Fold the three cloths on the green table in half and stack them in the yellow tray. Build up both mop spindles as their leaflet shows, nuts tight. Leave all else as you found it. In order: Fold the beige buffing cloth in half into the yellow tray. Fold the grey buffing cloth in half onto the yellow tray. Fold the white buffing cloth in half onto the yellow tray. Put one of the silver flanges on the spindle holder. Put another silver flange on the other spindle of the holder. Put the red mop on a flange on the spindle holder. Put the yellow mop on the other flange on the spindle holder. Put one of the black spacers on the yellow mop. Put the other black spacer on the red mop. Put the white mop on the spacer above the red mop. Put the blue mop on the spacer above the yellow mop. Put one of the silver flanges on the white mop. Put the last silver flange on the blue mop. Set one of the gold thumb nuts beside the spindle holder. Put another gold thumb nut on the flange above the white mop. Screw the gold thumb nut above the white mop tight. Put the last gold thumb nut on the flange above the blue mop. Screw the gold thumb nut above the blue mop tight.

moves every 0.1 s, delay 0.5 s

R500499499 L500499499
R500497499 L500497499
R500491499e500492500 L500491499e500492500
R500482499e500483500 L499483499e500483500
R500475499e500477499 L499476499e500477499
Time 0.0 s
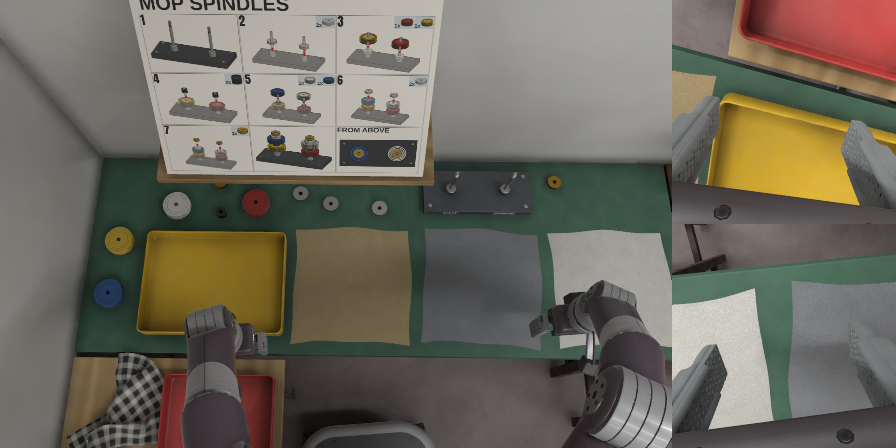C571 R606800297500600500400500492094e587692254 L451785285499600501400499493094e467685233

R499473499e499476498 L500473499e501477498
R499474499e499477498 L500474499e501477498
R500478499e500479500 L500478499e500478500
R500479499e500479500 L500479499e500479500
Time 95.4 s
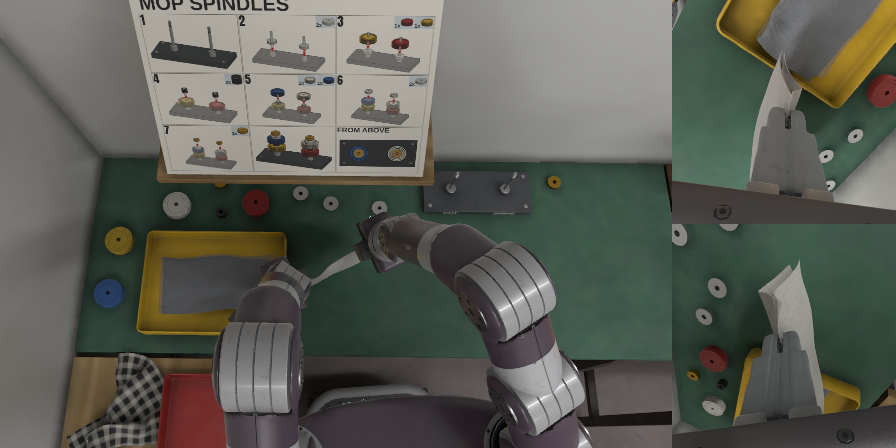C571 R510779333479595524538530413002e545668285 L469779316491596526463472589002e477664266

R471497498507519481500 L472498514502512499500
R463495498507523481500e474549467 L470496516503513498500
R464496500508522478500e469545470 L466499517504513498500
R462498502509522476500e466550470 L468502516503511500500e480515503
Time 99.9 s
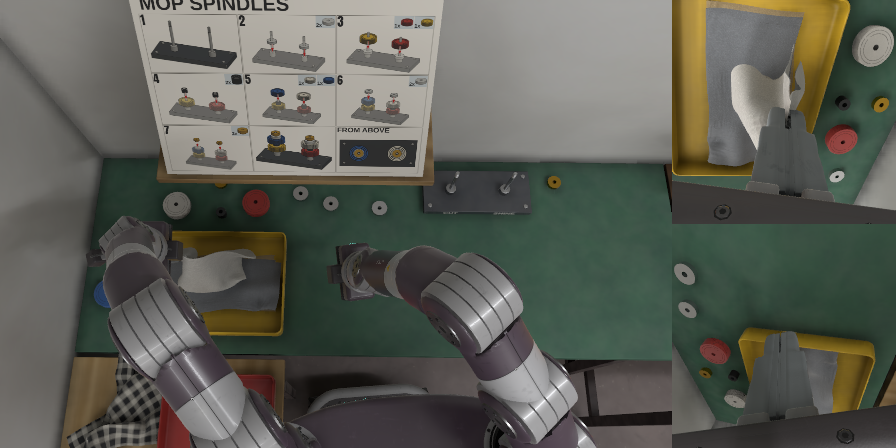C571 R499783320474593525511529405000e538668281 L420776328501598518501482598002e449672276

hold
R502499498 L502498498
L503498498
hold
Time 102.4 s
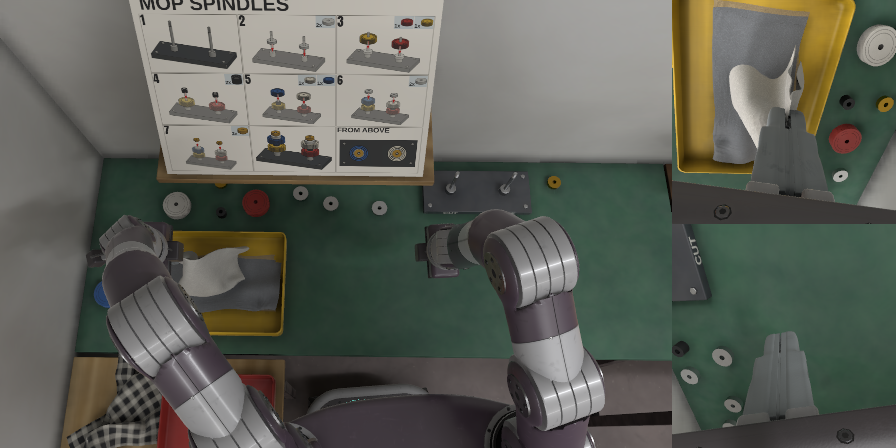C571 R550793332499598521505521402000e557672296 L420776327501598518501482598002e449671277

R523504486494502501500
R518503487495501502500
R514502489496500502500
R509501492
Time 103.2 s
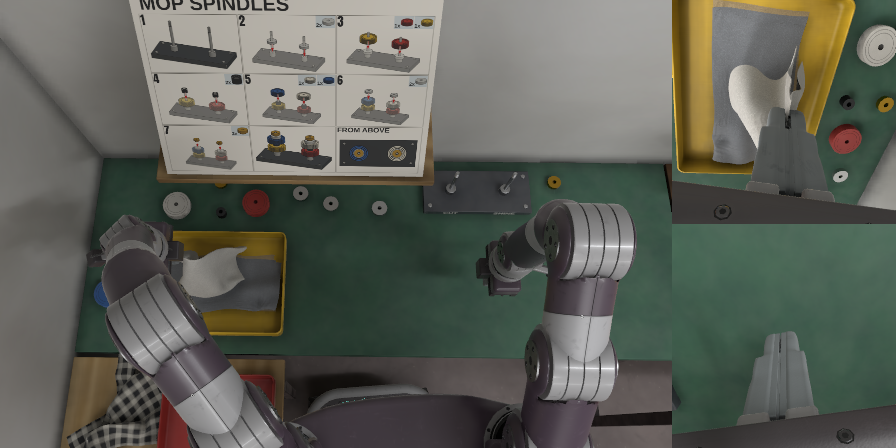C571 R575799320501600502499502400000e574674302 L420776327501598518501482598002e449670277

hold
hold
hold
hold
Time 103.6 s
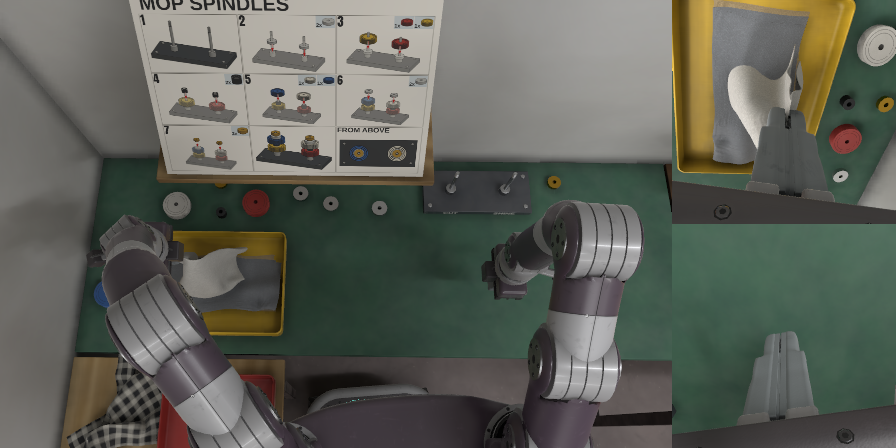C571 R577800319500600500499500400000e576674302 L420776327500598518501482598002e449670277

L501498499
L502496498
L503493497
L503491495
L504488494
L505486493
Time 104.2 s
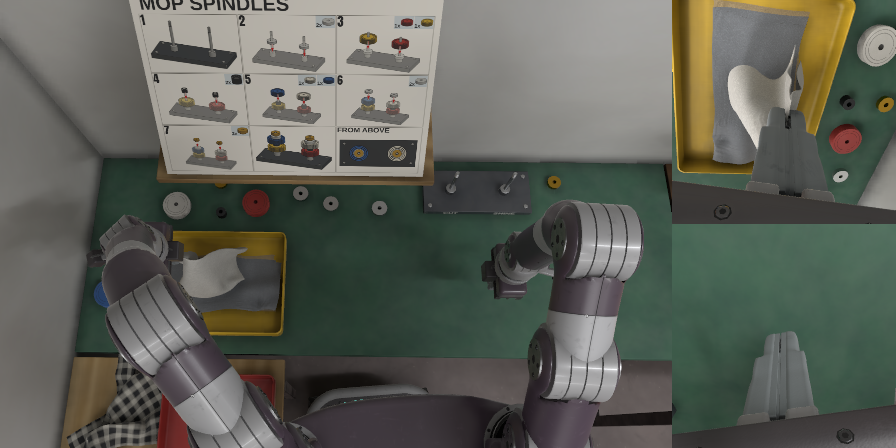C571 R576800319500600500499500400000e576674302 L420776327500598518501482598002e449670277

L506483493
L507482492
L508482491499501500500
L510483492
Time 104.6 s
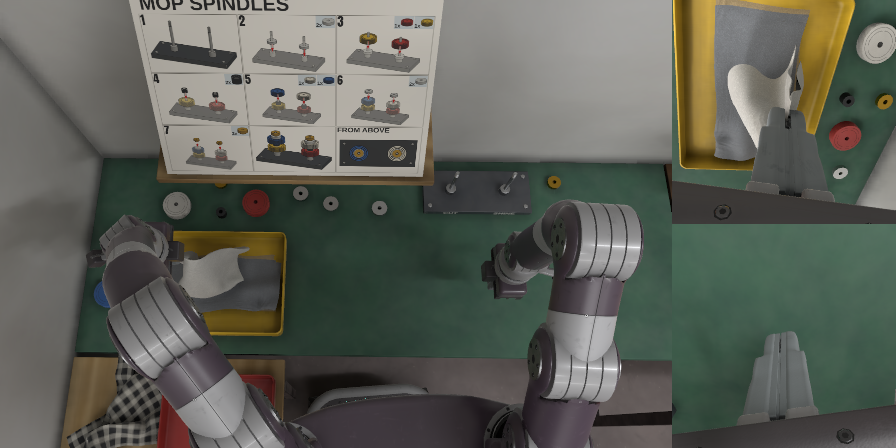C571 R576800319500600500499500400000e576674302 L421773326500598518501482598002e450668274

L513485493
L516488493500500500500
L521491493
L525493494
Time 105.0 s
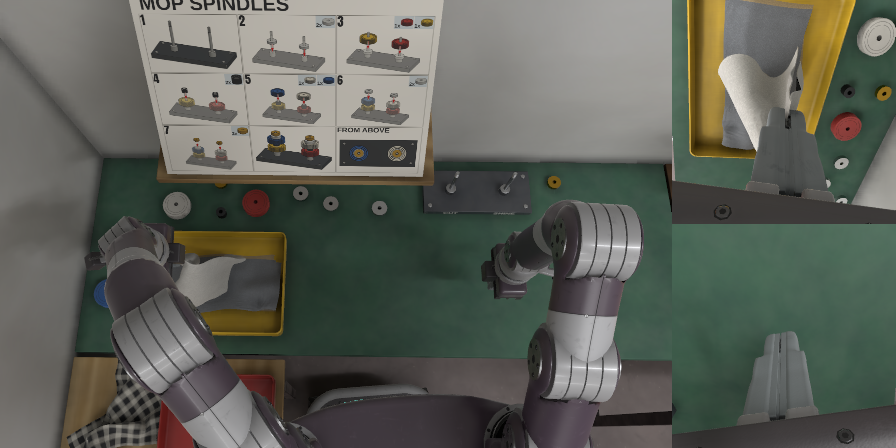C571 R576800319500600500499500400000e576674302 L424766323500598518501482598002e454663270

L528495495
L531497496
L532498496
L532498496
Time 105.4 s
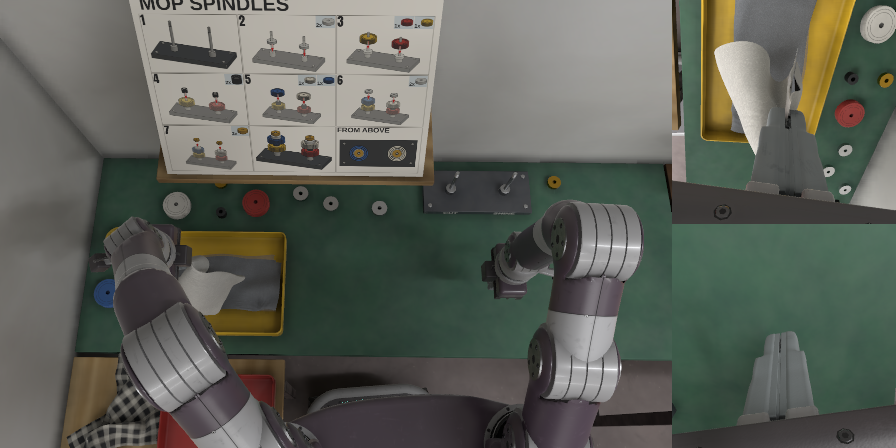C571 R576800319500600500499500400000e576674302 L429761320500598517502483598002e459659265

L532498496
L532498496
R501499499 L532499496500500500500
R501499499500500500508 L533499496
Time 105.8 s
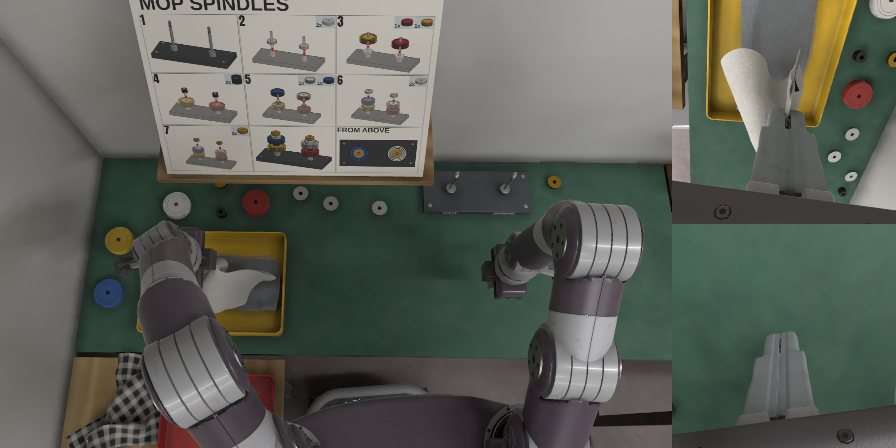C571 R577800319500600500499500400000e576674302 L442759319500599517502483598002e466657262

R501498499 L533500497
R501498499500500500506 L532500498
R502497499 L532501498
R502497499500500500507 L532501498
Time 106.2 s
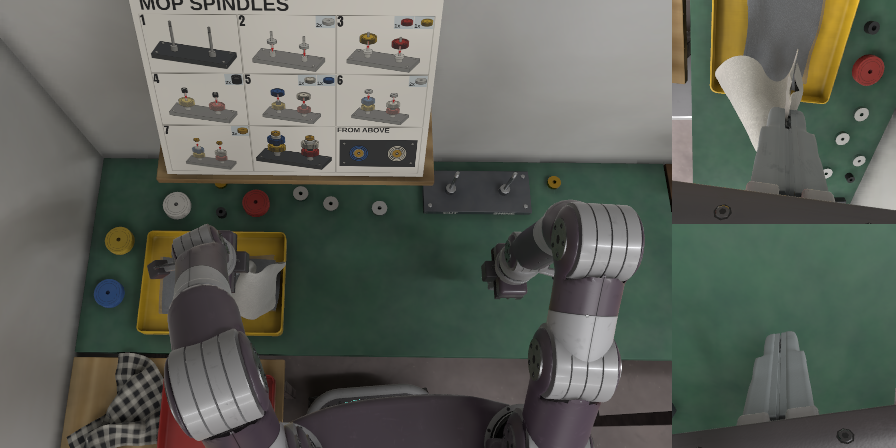C571 R577800319500600500499500400000e576674302 L453759317500598517502483598002e470655259

R503496499 L532501498
R503496500500500500506 L533501498
R503496500 L533501498
R502497500500500500507 L532502498
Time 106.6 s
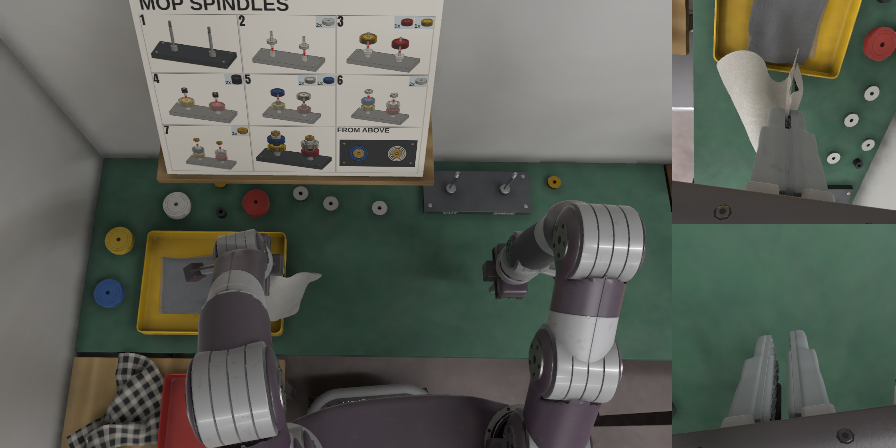C571 R577799319500600500499500400012e577674301 L469759316499598517502483598002e476654257

R502497499 L532502499
R502496499500500500507 L532502499
R503496499 L532502499
R503497499500500500507 L532502499
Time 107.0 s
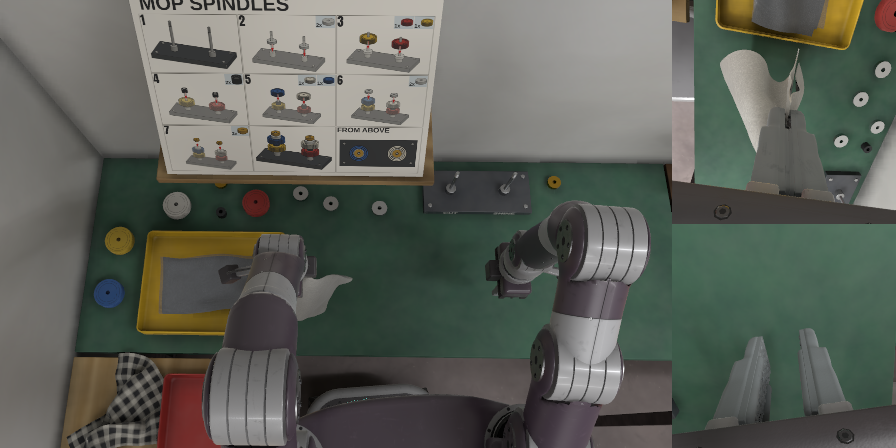C571 R578798319500600500499500400025e577673300 L482760316499598517502483598002e480654257

R503497500 L533501499
R502496500500500500505 L532501499
R502496500 L529502499
R502497499500500500504 L526502499
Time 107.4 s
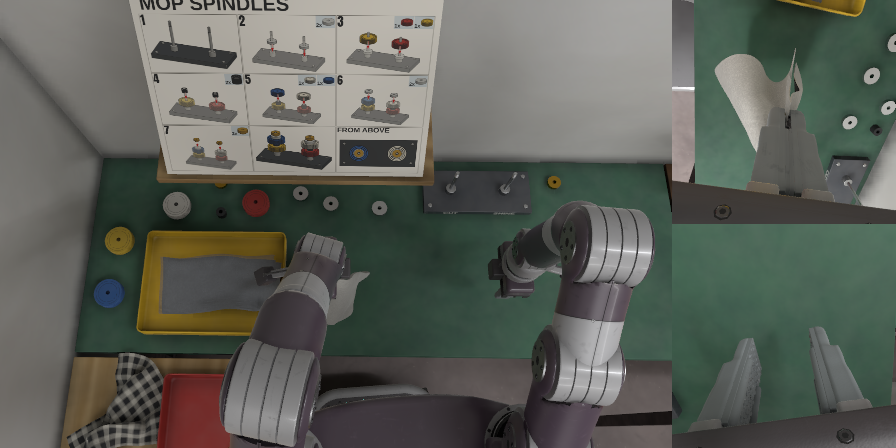C571 R579797319500600500499500400039e578672299 L496761315499598517502483598002e484655258

R501497499 L522501499
R501497499 L517500499
L511500499500500500500
L507500499
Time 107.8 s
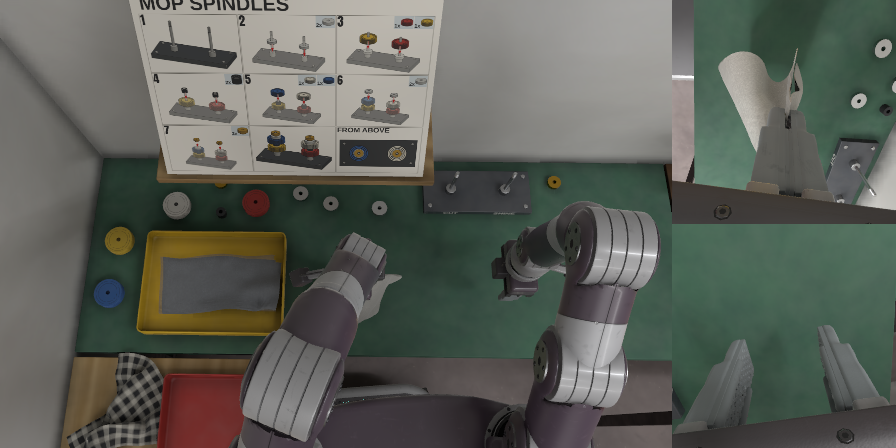C571 R580796319500600500499500400051e579672299 L508762315499598517501483598002e488656260

hold
hold
hold
hold
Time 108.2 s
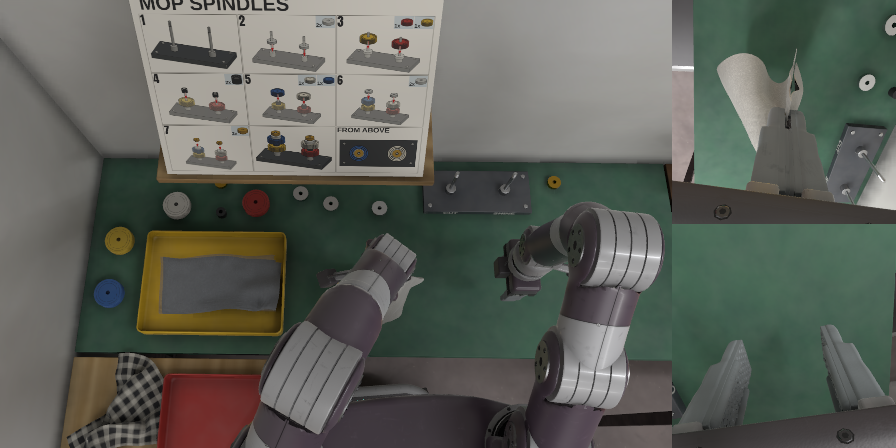C571 R581795319500600500499500400055e579671298 L518762315500598517501483598002e493658262

hold
R499499499
R498499499 L498500499
L497500499
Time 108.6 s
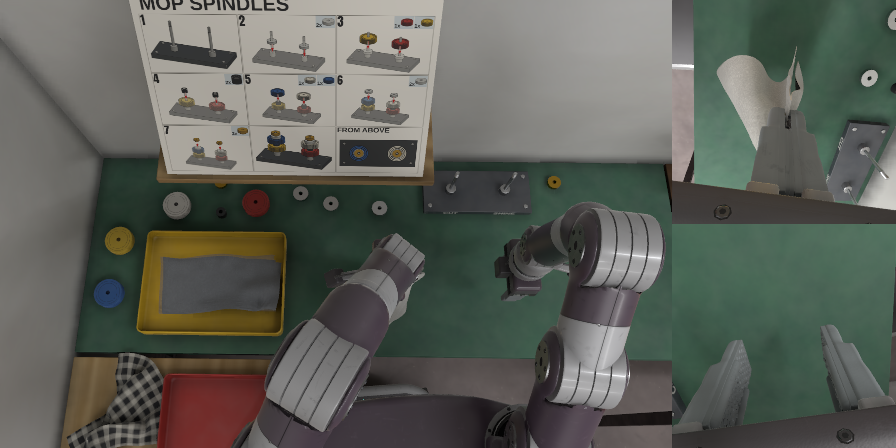C571 R581795319500600500499500400055e579671298 L519763315500598517501483598002e494658262

hold
hold
hold
hold
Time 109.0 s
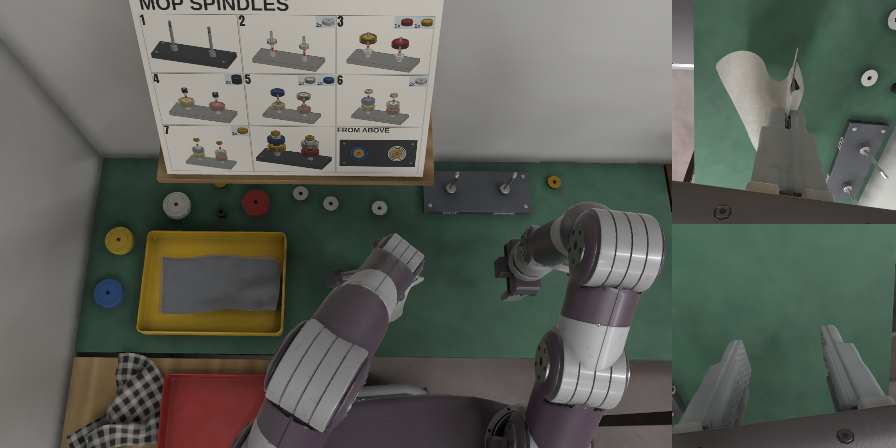C571 R581795319500600500499500400055e579671298 L519763315500598517501483598002e494658262

hold
hold
hold
hold
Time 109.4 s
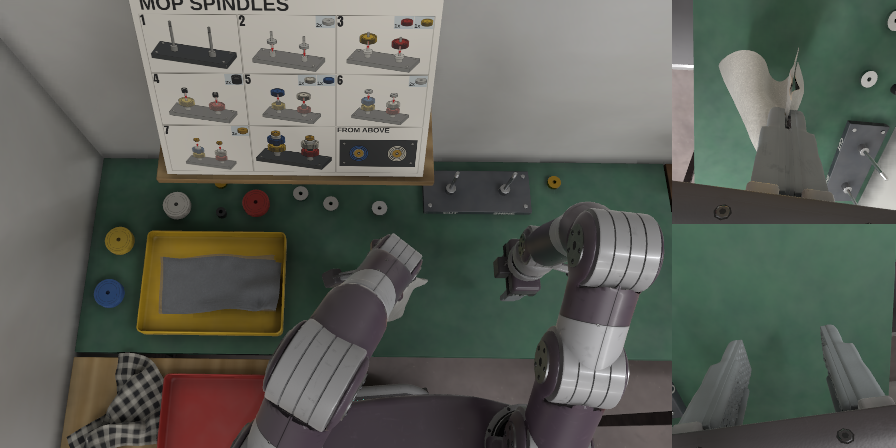C571 R581795319500600500499500400055e579671298 L518763315500598517501483598002e493658262

hold
hold
hold
hold
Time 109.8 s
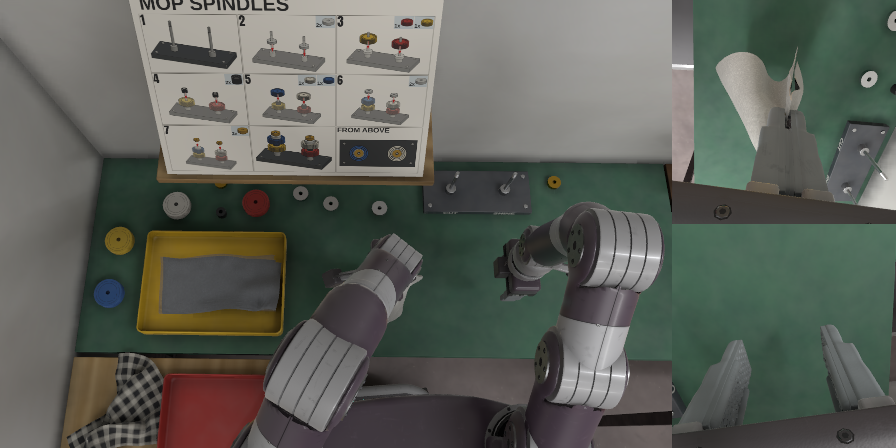C571 R581795319500600500499500400055e579671298 L518763315500598517501483598002e493658262

hold
hold
hold
hold
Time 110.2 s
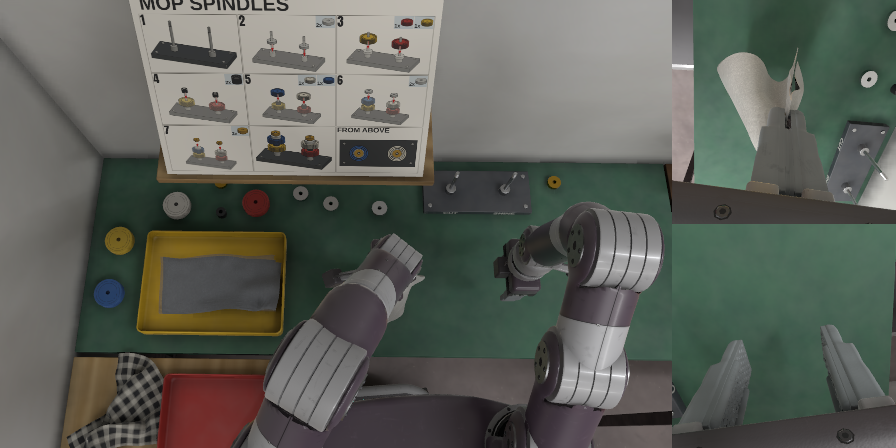C571 R581795319500600500499500400055e579671298 L518763315500598517501483598002e493658262

hold
hold
hold
hold
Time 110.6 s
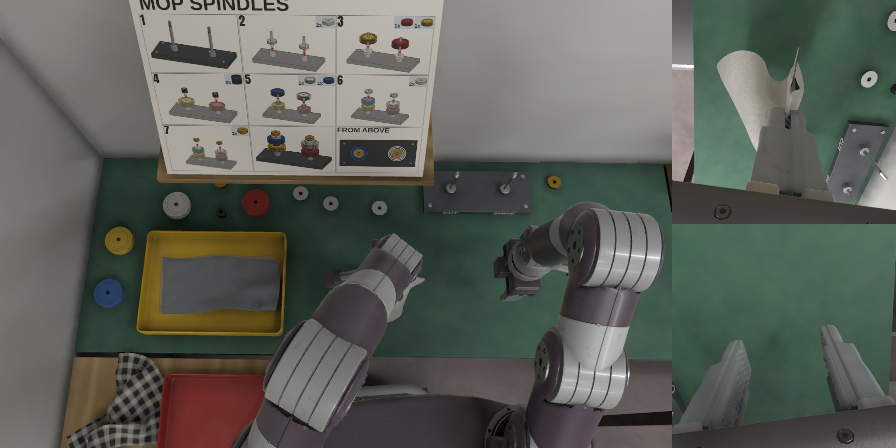C571 R581795319500600500499500400055e579671298 L518763315500598517501483598002e493658262

hold
hold
hold
L502499499
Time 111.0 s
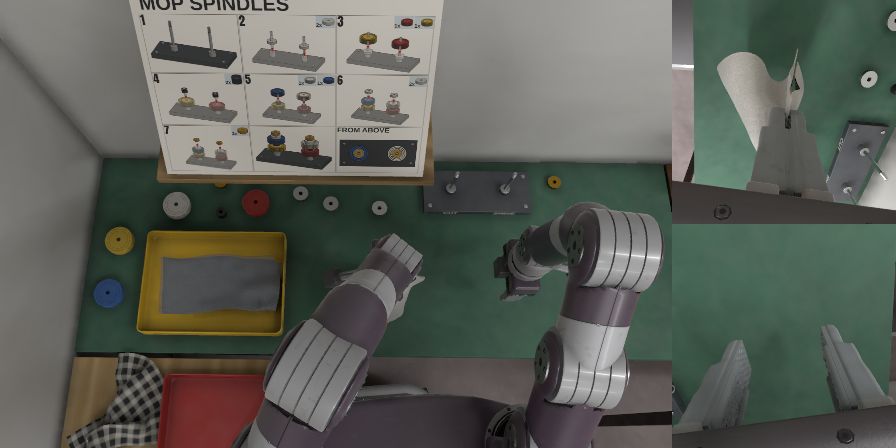C571 R581795319500600500499500400055e579671298 L518763315500598517501483598002e493658262

L505500499
L510501498
L515501497
L519501497
L521501498
L517503498
L511505499499500499500
L502507500
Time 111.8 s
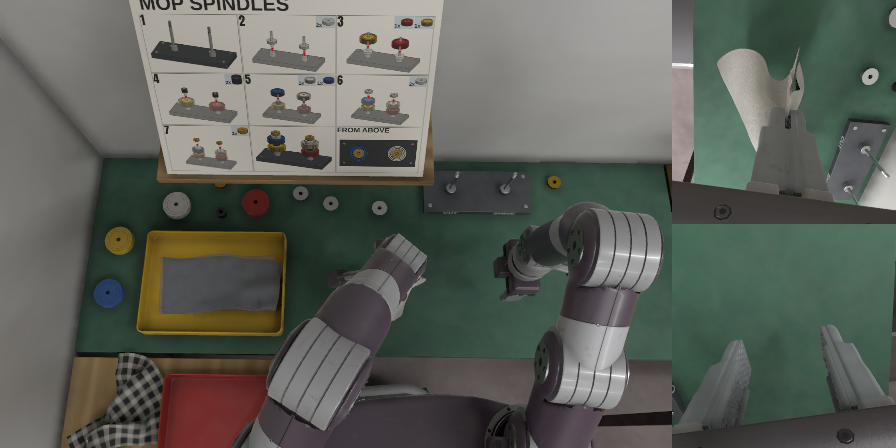C571 R581795319500600500499500400055e579671298 L521763315500598517502483598002e495658262

L495508502499500500500
L489509503498500500500
L487510503
L485511503498500500500
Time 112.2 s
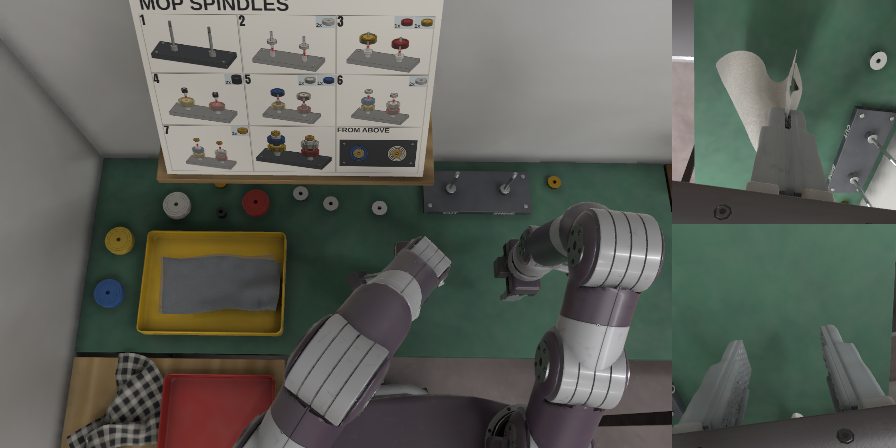C571 R581795319500600500499500400055e579671298 L529764314499599517501483599002e500660264

R499499499 L485511503498500500500
L485511504498500500500
L485510503
L485510503499500500500
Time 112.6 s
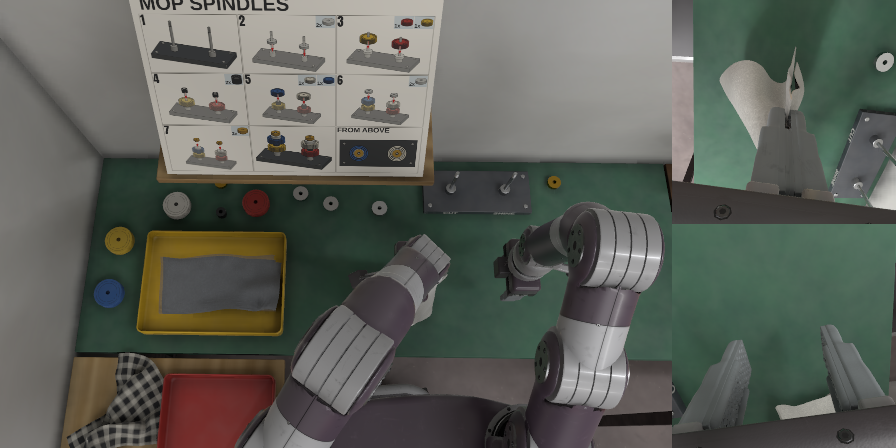C571 R581795319500600500499500400055e579671298 L528768315500599515501485599002e500662267

L485511503498500500500
L486511503498500500500
L486511503498500500500
L486512503
